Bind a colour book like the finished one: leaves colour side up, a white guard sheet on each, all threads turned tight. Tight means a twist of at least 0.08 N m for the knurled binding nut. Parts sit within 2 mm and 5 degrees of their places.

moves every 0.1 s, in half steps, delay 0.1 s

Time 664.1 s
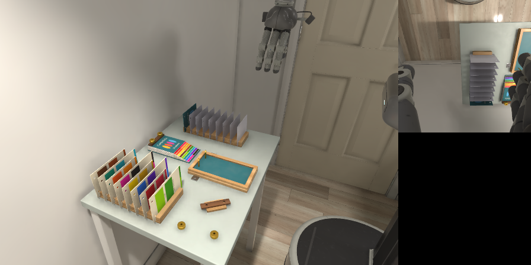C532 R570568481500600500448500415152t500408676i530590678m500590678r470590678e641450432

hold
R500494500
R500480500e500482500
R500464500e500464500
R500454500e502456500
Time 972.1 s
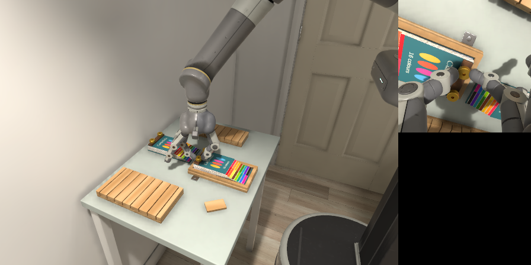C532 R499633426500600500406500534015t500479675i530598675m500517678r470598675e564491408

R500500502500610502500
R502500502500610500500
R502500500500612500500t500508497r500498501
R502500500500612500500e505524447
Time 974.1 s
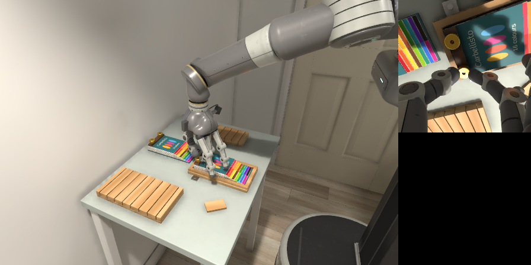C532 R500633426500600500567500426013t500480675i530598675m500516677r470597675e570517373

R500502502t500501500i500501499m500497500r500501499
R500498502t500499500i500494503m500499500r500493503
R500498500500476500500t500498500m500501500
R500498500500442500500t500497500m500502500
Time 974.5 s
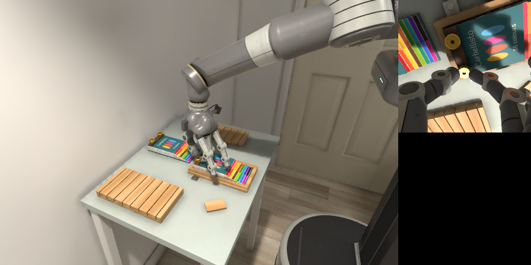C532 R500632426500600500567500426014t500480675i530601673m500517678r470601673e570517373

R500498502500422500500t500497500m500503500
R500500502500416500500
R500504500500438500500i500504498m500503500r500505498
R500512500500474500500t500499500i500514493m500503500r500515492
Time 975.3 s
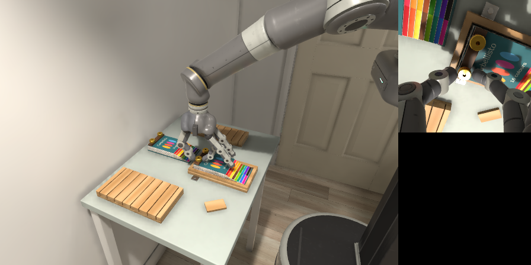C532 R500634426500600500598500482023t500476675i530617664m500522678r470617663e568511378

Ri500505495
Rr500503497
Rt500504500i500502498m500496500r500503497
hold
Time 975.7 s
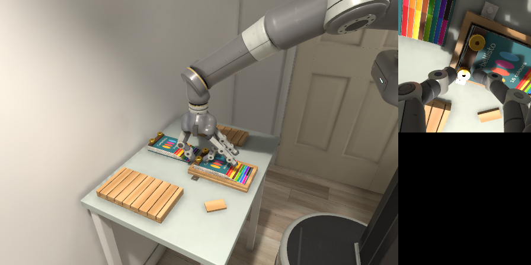C532 R500635426500600500598500481024t500475675i530619662m500523678r470622659e568511378

Rm500496500
Rt500498500m500496500r500501499
Rt500502500m500496499
Rt500508498i500499500m500489496r500496504
Rt500513495i500495504m500483492r500493506
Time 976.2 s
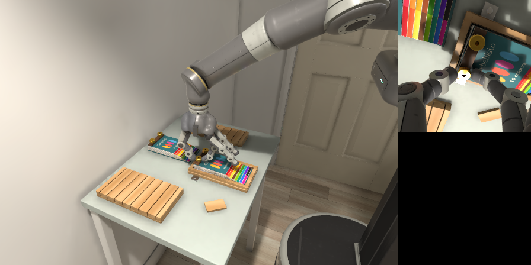C532 R500634426500600500598500481019t500476676i530622659m500519678r470624657e568511378

Rt500514495i500492506m500482492r500493506
Rt500514495i500494505m500481492r500492506
Ri500496503r500492506
R500498502500504500500i500498501r500492506
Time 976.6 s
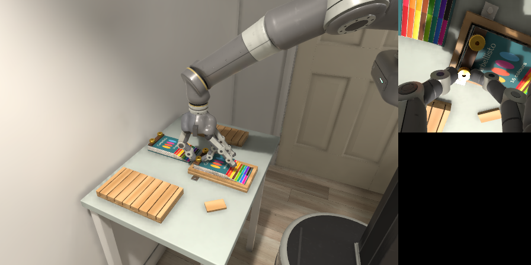C532 R500635426500600500598500481016t500478675i530610669m500518677r470616664e568511378

R500498502500506500500r500492505
R500498500500510500500i500498501r500492505
R500498500500520500500i500495503r500492505
R500498500500528500500i500494503r500492505
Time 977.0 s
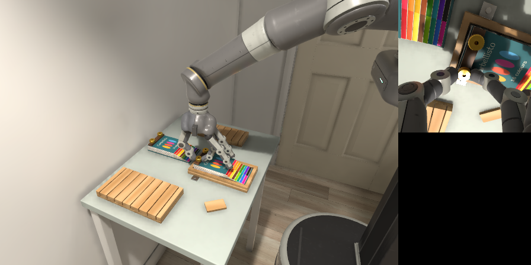C532 R500635426500600500597500475016t500478675i530608670m500518677r470606671e568512378

R500498500500534500500
R500500500500538500500i500496502r500496502
R500500500500538500500i500495502
R502498502500538500500
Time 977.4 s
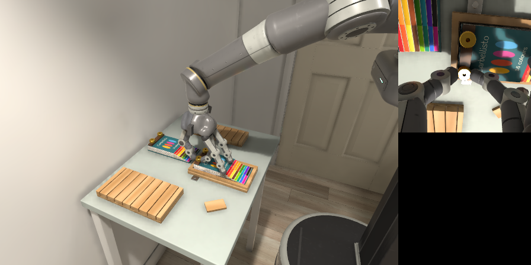C532 R500635426500600500587500450015t500479675i530602673m500517677r470599675e568515376

R502498502500538500500i500495502m500482493r500498501
R500500500500534500500i500496502e505520488
R500500500500518500500
hold
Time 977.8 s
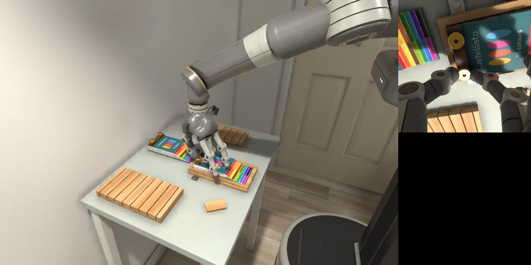C532 R500635426500600500572500431015t500479675i530596675m500517677r470598675e569517374

hold
Rt500509497m500487495
Rt500502499m500496499
R500500500500502500500t500499500m500501500
Rt500498500m500502500
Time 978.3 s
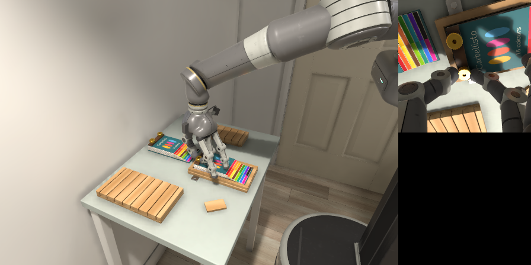C532 R500634426500600500571500429017t500478675i530595676m500518678r470597676e569518374

Rt500497500m500503500
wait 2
Ri500510495m500502500r500509495
R500496500i500517491r500516490
R500490500t500499500i500517490m500502500r500516490
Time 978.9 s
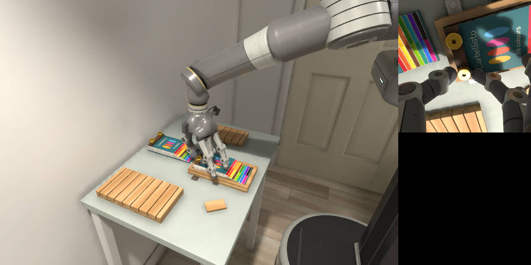C532 R500635426500600500571500429023t500475676i530596676m500521678r470599675e569518374

R500482500i500516489r500516489
R502472500i500514489r500513490
R502466500i500511491r500510492
R500478500i500507494
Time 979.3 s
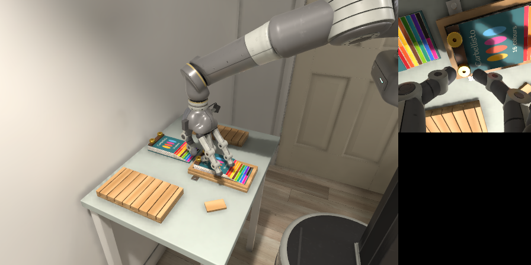C532 R500631426500600500571500429025t500475676i530617663m500523678r470618662e570515374

R500494500i500504497
hold
Rr500501499
R502496500t500494500m500506500
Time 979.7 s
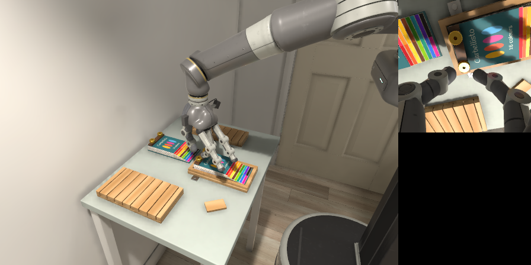C532 R500628426500600500571500429025t500475676i530625657m500523678r470624658e570513373

R506486497t500486500m500514500
R512472495t500483500m500516500
R517454490t500487500
R523442488
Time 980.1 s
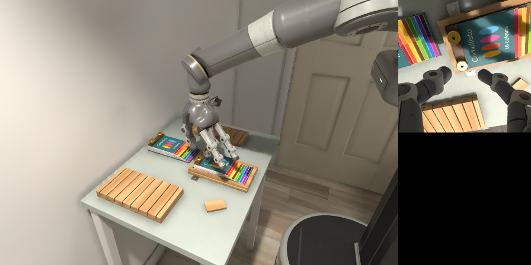C532 R502624425500600500571500429051t500462676i530625657m500536678r470625657e572508371

R525434486
R527434486
R521444488
R515458493
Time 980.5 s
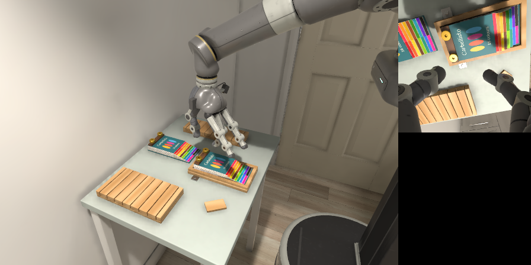C532 R507609422499600500571500429059t500457676i530625657m500540678r470625657e578497367

R508480497
R502494500
R500500500
hold
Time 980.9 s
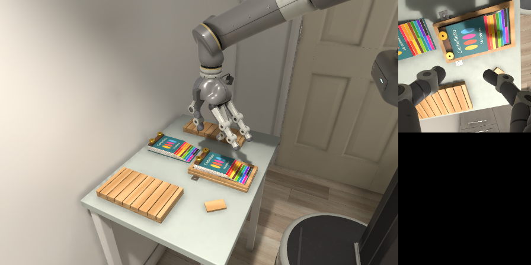C532 R509605421500600500571500429059t500457676i530625657m500540678r470625657e580495366

R502500500500498500500t500505500m500495500
R504502496500494500500t500512500m500488500
R507506491500490500500
R513520485500484500500t500512500m500488500
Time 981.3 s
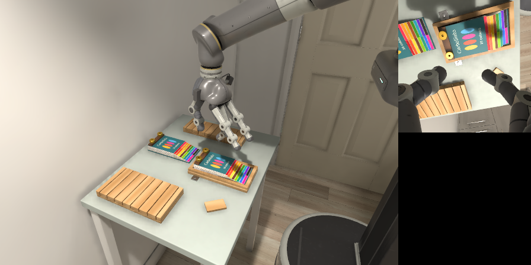C532 R509606421500600500572500431051t500461676i530625657m500536678r470625657e580495366

R516534476500476500500t500501500m500498500
R518548472502472500500t500506499i500497503m500491498r500496503
R519556470502470500500t500502500i500500499m500499500r500501500
R519558466500468498500t500506499i500498501m500492498r500498502
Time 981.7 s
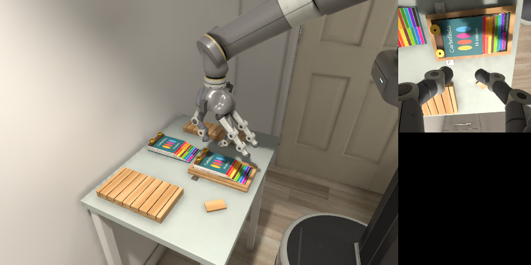C532 R512613416500600500583500444033t500469676i530624657m500526678r470624658e581496364

R517554466500466498500t500503500i500501499m500500501r500502498
R517550466500466500500t500503499i500503498m500496499r500500501
R519548468500468502500t500508498i500501499m500489497r500494505
R520544474498472502500t500501500i500503497m500498500r500501499e505516488
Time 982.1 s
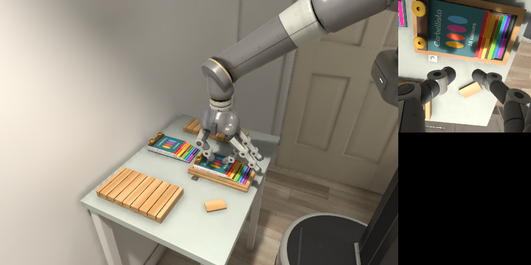C532 R517626408501600501595499470023t500474675i530622659m500521677r470623658e582500361

R518540480498476500500t500505499i500498501m500494498r500497503e501514492
R513532487500484500500t500497502i500503497m500508503r500504497
R507524493500490500500
R504514498
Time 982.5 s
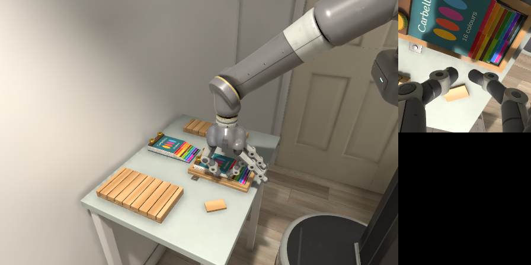C532 R520635404500600501599500485018t500477675i530622659m500518677r470623659e582503359

Rr500501499
hold
hold
R500508502
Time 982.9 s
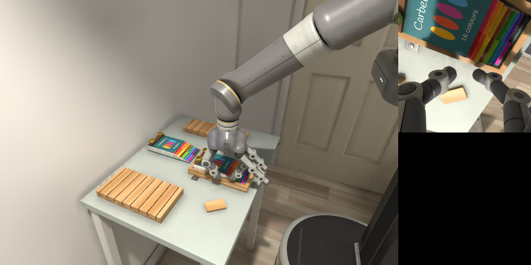C532 R520636404500600501599500486025t500475676i530624657m500523678r470623658e582503359

R500516502r500502498
R500516502
R500510502
R502504504
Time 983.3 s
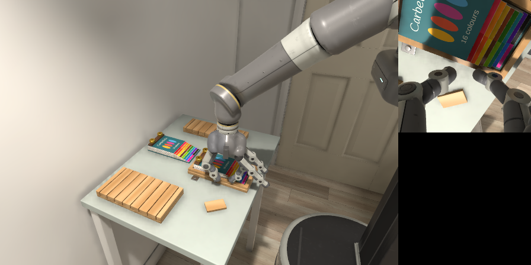C532 R520639404500600501599500486025t500475676i530624657m500523678r470623659e581506360

R503500506
hold
R502500504
hold
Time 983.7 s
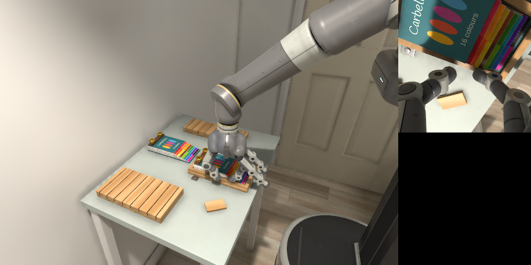C532 R521639405500600501599500486025t500475676i530624657m500523678r470623659e581505360

hold
hold
R500500502
hold
R502500504
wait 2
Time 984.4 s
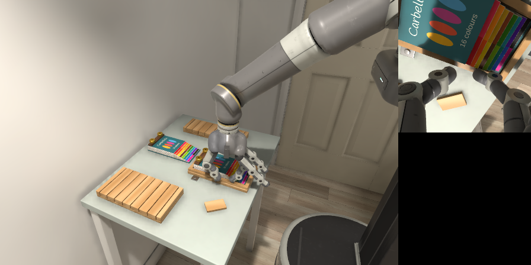C532 R521639405500600501599500486025t500475676i530624657m500523678r470623659e581505360

hold
R498498496t500492500m500508500
R495494494t500485500m500518500
R495486492m500515500
R495472492m500508500
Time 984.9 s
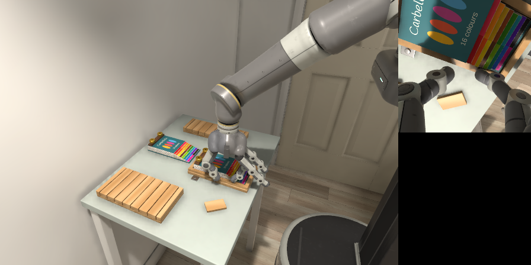C532 R520638405500600501599500486044t500466676i530624657m500534678r470623659e581504360

R490448495
R482426496
R474412496
R470406497
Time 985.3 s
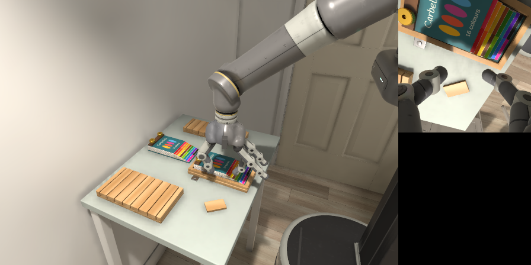C532 R518628404500600500599500486055t500460676i530624657m500538678r470623659e583498360

R474418498
R482440500
R490468499
hold
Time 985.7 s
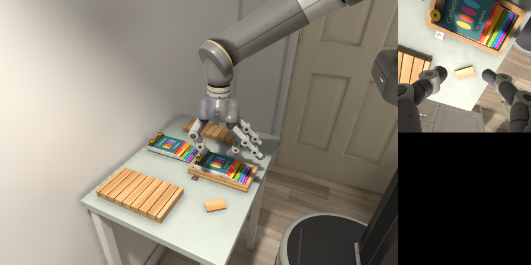C532 R513610403500600501599500486055t500460676i530624657m500538678r470623659e586489361

hold
hold
hold
hold
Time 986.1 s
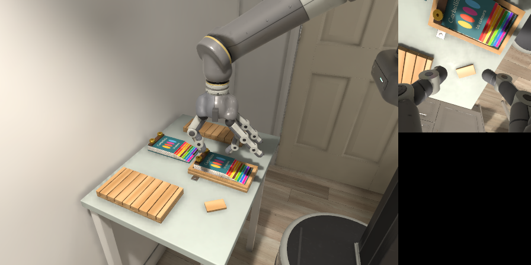C532 R512609403500600501599500486055t500460676i530624657m500538678r470623659e586489361

hold
hold
hold
hold
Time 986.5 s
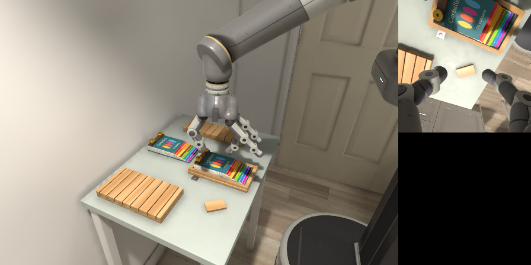C532 R512609403500600501599500486055t500460676i530624657m500538678r470623659e586489361

done
